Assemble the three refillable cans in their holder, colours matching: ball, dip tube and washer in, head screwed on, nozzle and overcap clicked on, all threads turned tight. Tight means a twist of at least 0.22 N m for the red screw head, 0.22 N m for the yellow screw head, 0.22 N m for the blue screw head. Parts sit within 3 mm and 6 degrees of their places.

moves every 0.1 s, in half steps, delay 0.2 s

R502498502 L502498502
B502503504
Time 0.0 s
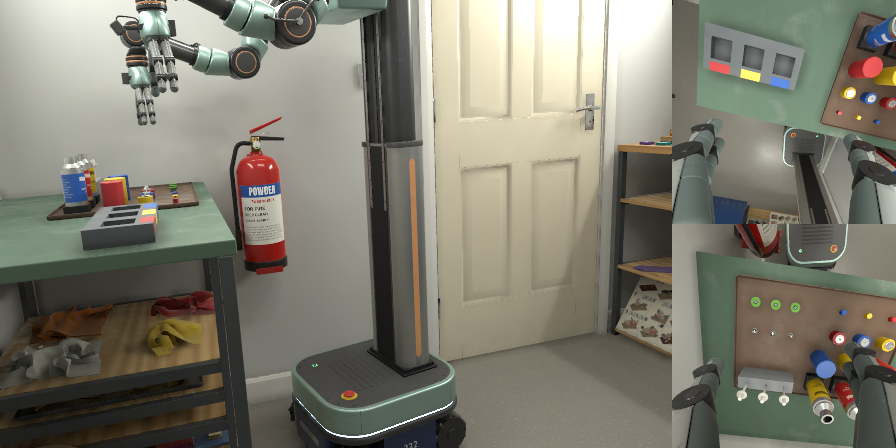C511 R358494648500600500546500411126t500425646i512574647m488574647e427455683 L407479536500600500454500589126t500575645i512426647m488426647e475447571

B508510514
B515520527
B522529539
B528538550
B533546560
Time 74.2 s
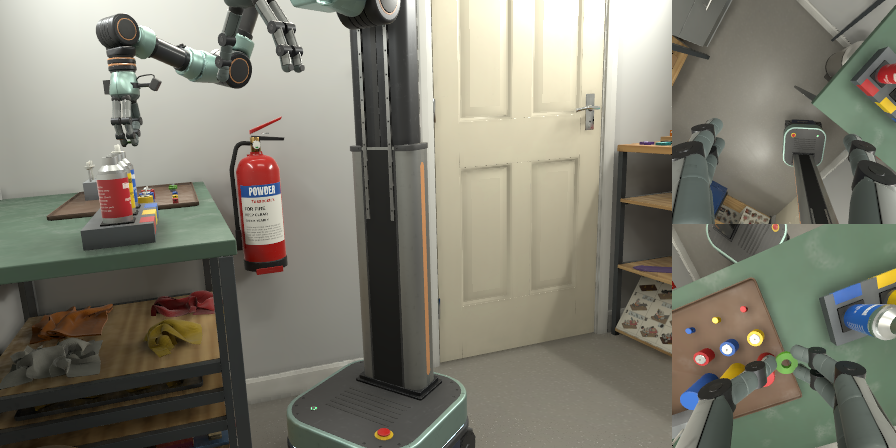C511 R380503556500600498502498400015t500484645i512515647m488517647e429464618 L468479456500600500422500562126t500575645i512426647m488426647e515447515

R520470400500478502500
R520474402500478500500
R519488416502478500500
R513508439502480500500
R509520465502486500500
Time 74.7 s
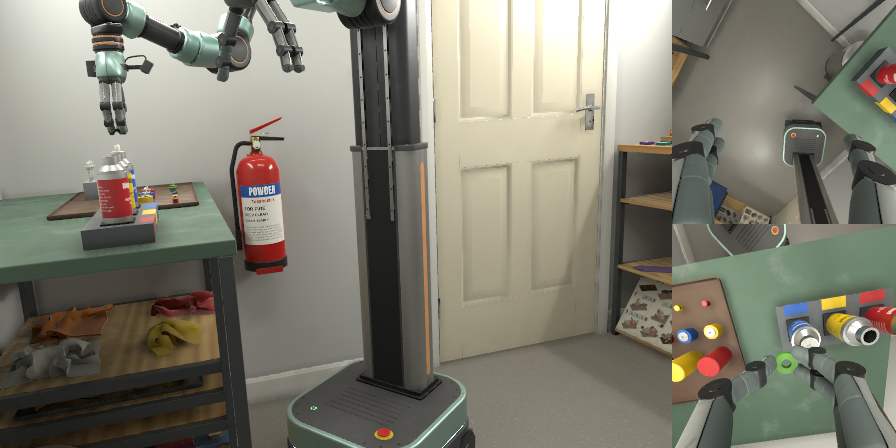C511 R385497529500600499522499403015t500484645i512515647m488517647e432455592 L468480456500600500422500562126t500575645i512426647m488426647e515447515

R503520488500494500500
R502514500
hold
hold
hold
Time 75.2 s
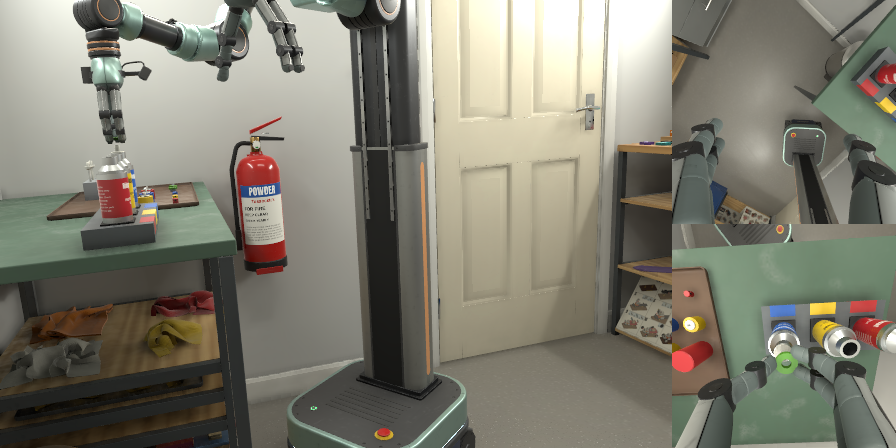C511 R386502524500600500529500404015t500484645i512515647m488517647e432452588 L468479456500600500422500562126t500575645i512426647m488426647e515447515

hold
hold
R500498504
hold
R500500504
hold
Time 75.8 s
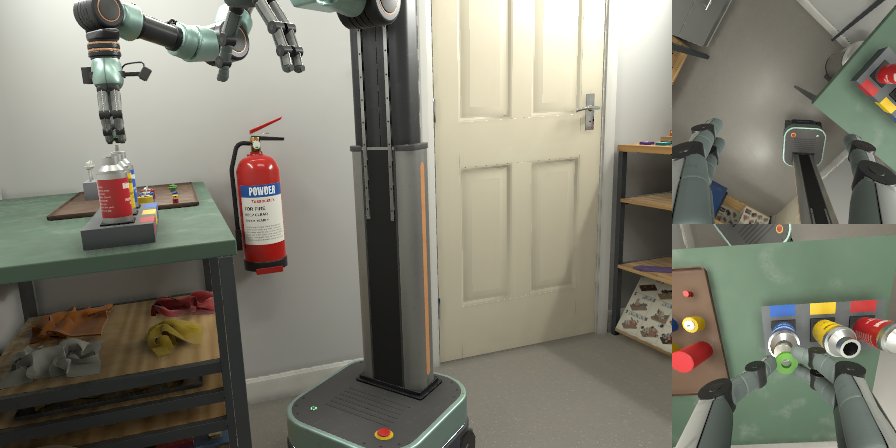C511 R386502524500600500529500404015t500484645i512515647m488517647e432453588 L468479456500600500422500562126t500575645i512426647m488426647e515447515

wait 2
R500500504
R500502504
R502504504
R502504504
hold
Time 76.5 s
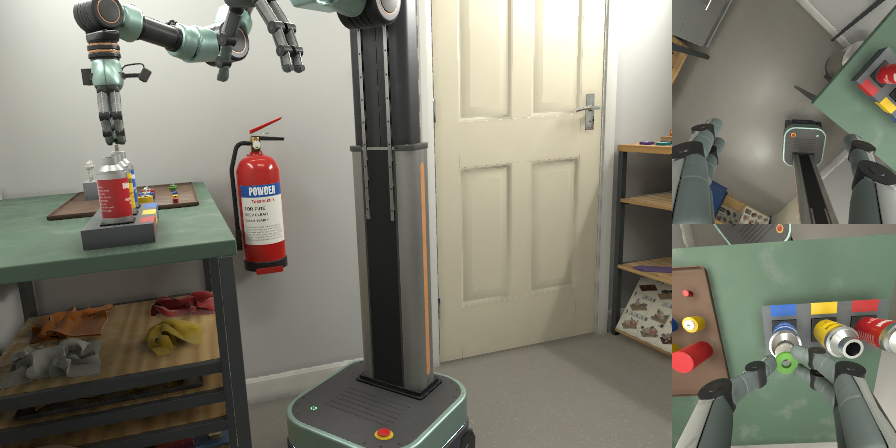C511 R386503524500600500529500404015t500484645i512515647m488517647e432453589 L468479456500600500422500562126t500575645i512426647m488426647e515447515

hold
hold
R500500502500498498500
hold
R500502504
R500502504
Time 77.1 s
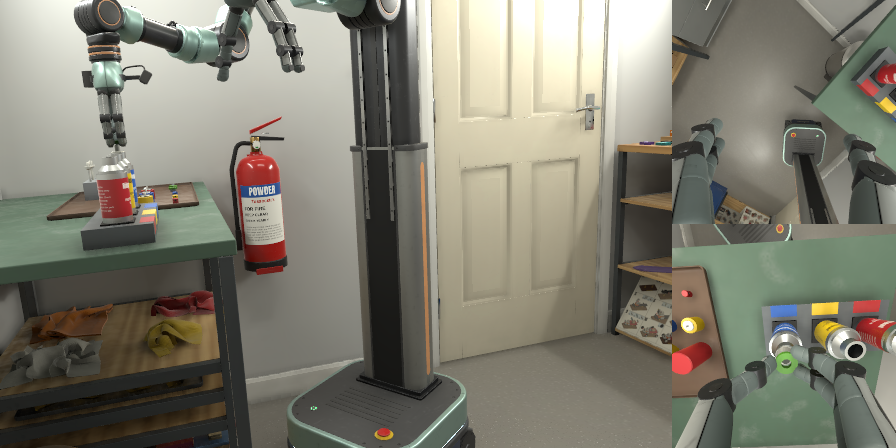C511 R386504524501600500529499404015t500484645i512515647m488517647e432453589 L468479456500600500422500562126t500575645i512426647m488426647e515447515

R502504502
R502506502
R502510502
R502514502
hold
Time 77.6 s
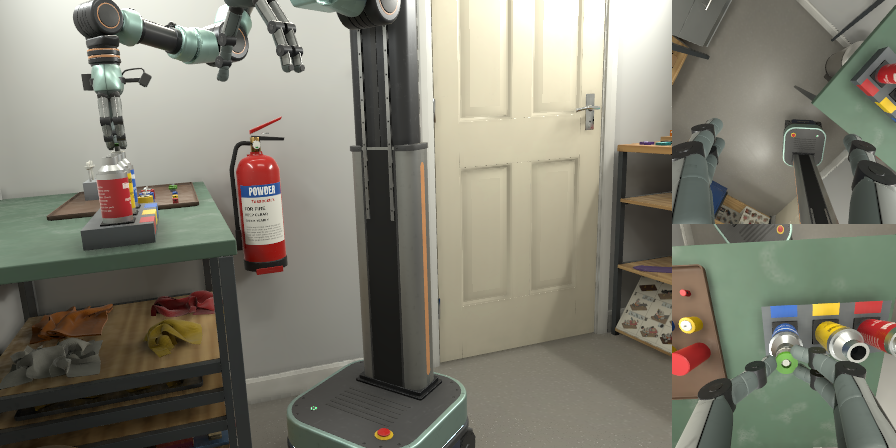C511 R386505524501600500529499404015t500484645i512515647m488517647e432453589 L468479456500600500422500562126t500575645i512426647m488426647e515447515

R500502502
Rt500505499i500494498m500494498
hold
Rt500504499i500495499m500496499
Rt500502499i500499500m500499500
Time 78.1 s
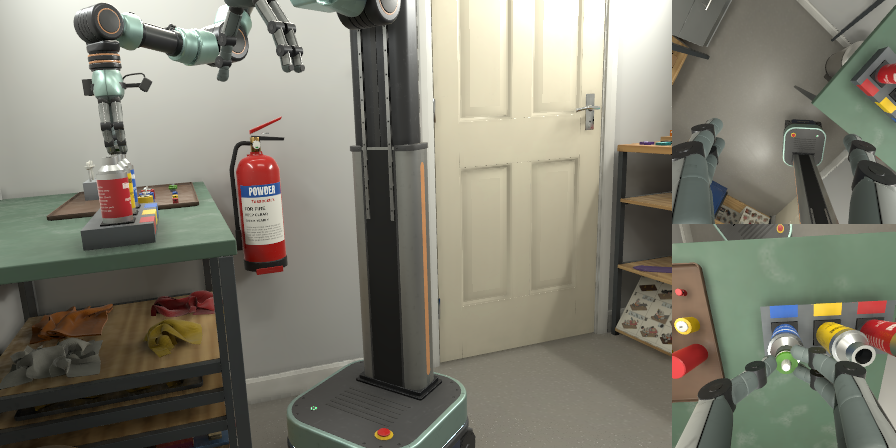C511 R386507524501600500529499404015t500484646i512515647m488517646e432453589 L468479456500600500422500562126t500575645i512426647m488426647e515447515

R500496504t500500499i500501500m500501500
Rt500498499i500503500m500503500
R502492502t500497500i500504500m500504500
R502474502t500496500i500505500m500505500
R500456506t500494500i500506500m500505500
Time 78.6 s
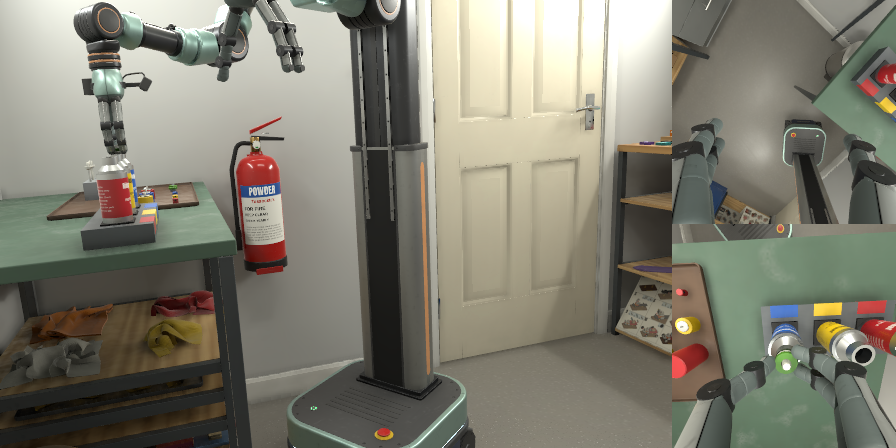C511 R385507524501600500529499404020t500482645i512518647m488519647e432453589 L468480456500600500422500562126t500575645i512426647m488426647e515447515

R496454522m500502500
R489466543498500500500
R480488570t500499500i500501499
R473508590
R470520601
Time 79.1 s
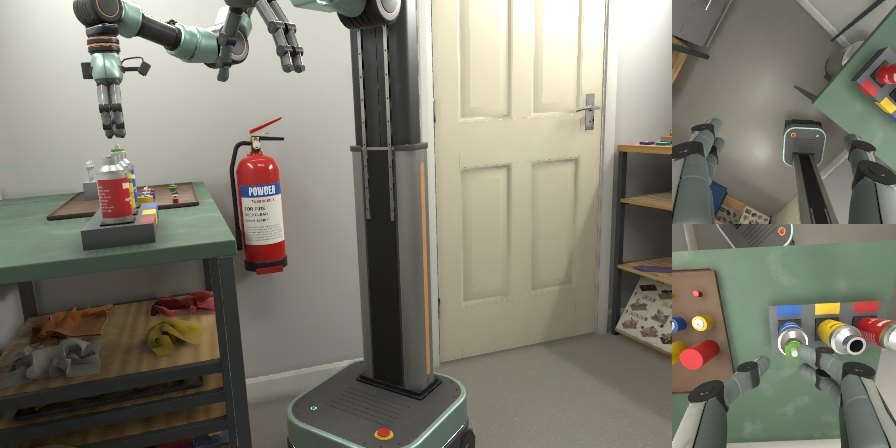C511 R384498530501600499529498404030t500476645i512523647m488523647e431456595 L468480456500600500422500562126t500575645i512426647m488426647e515447515

R472524599
R472526603500500502500
R474526600
R474524596
R474526600502498500500
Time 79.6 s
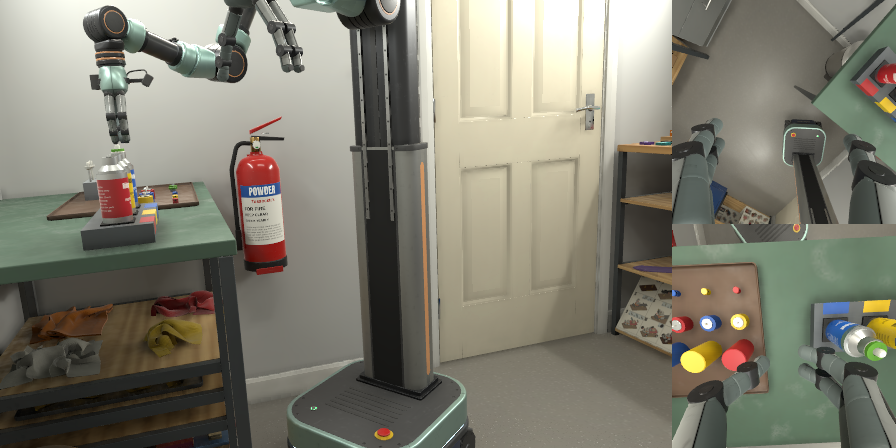C511 R376504557500600498530498404030t500476645i512523646m488523647e425463621 L468479456500600500422500562126t500575645i512426647m488426647e515447515

R474526600
R474526600
R474524598
R474524598502500500500
R476522598
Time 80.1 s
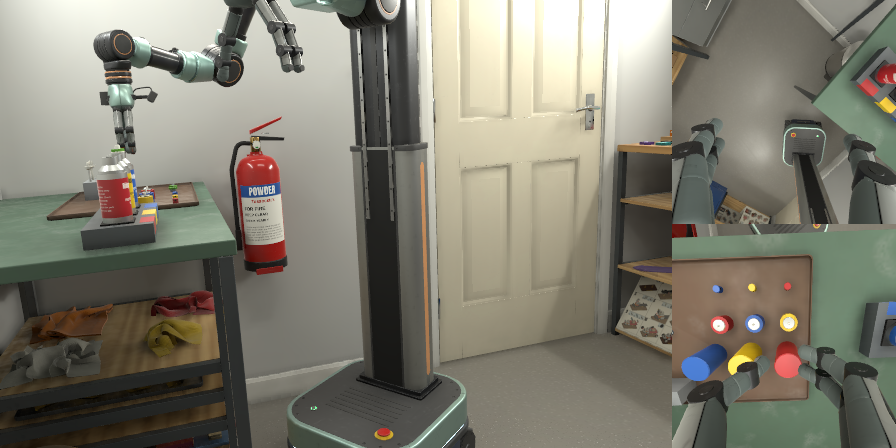C511 R368512587500600499531499405030t500476645i512523646m488523647e417457650 L468479456500600500422500562126t500575645i512426647m488426647e515447515

R476524600
R476524598
R476524600
R476522598502500500500
R476526600
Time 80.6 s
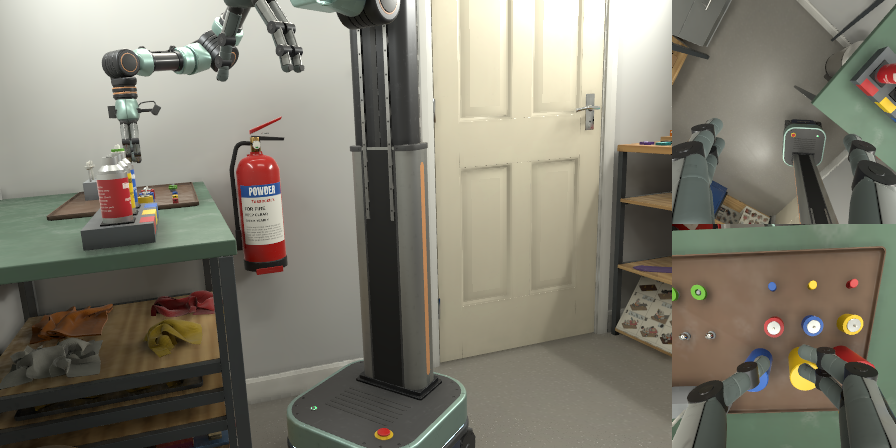C511 R361520613501600500531500405030t500476645i512523646m488523647e411442672 L468479456500600500422500562126t500575645i512426647m488426647e515447515

R476530598
R479532590
R484540574498502502500
R491550557498504502500
R498544530
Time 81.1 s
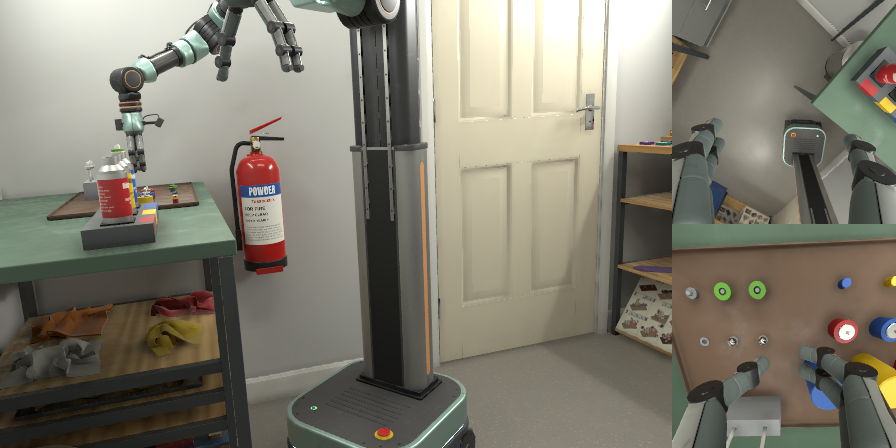C511 R355528636501600501530500405030t500476645i512523646m488523647e409432681 L468479456500600500422500562126t500575645i512426647m488426647e515447515

R503528508
R504512500
R504502500
hold
hold
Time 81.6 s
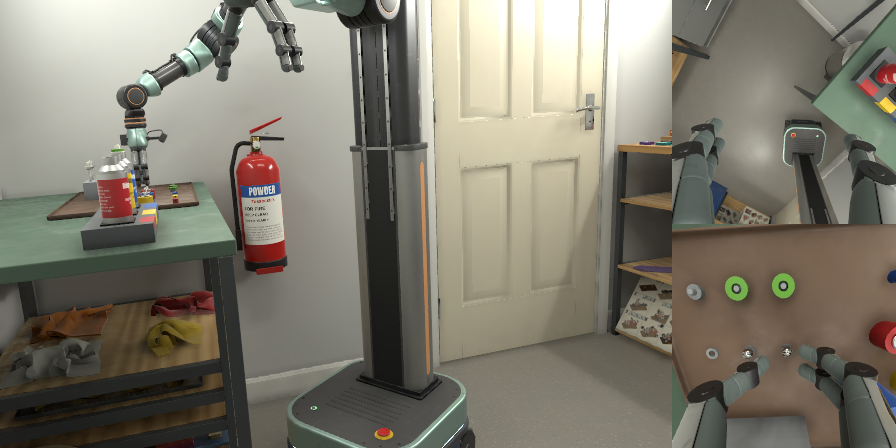C511 R354536642500600500529500404030t500476645i512523646m488523647e412437679 L468479456500600500422500562126t500575645i512426647m488426647e515447515

hold
R502496500
R504496498
hold
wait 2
R502512502t500501500m500499500
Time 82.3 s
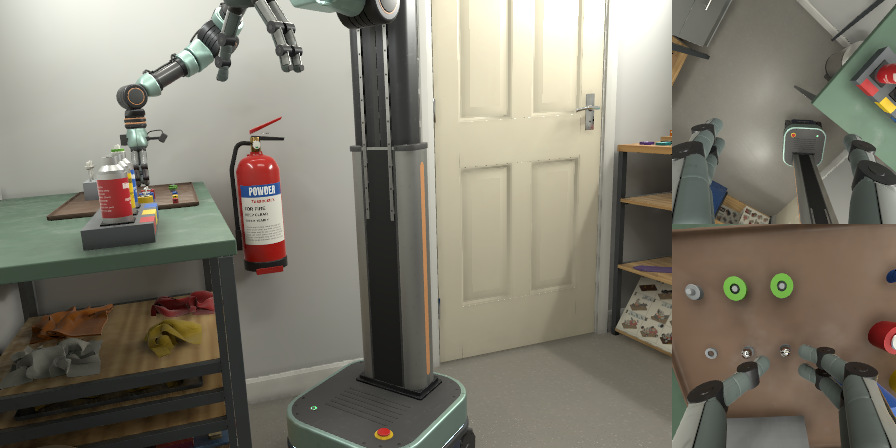C511 R354536641500600500529500404030t500476645i512523646m488523647e412437678 L468479456500600500422500562126t500575645i512426647m488426647e515447515

R502524504t500505499i500497500m500496499
R502526502t500501500i500499500m500499500
R502522502t500504499i500497499m500497499
R502512502t500500501i500498500m500499500
Rt500502500i500499500m500498500
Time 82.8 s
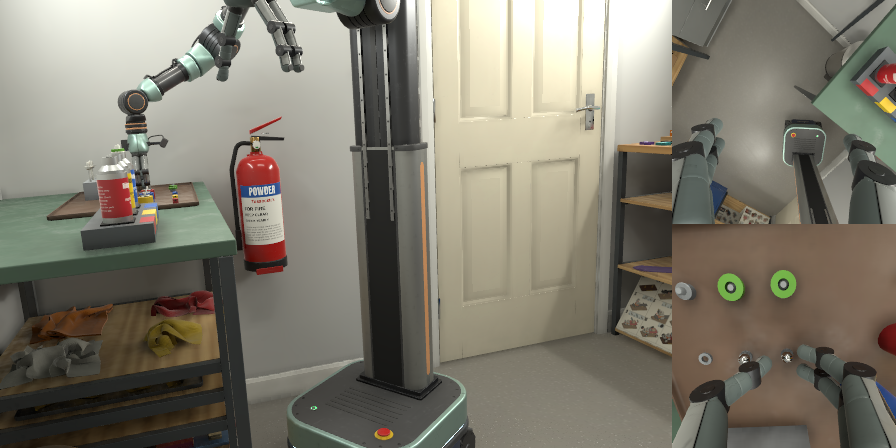C511 R354541642500600500529500404026t500478645i512522646m488521646e414442675 L468479456500600500422500562126t500575645i512426647m488426647e515447515

Rt500504499i500497500m500496500
R504496500t500499500i500499500m500500501
Rt500503500i500497500m500497500
Rt500503501i500497501m500495500
Ri500496501
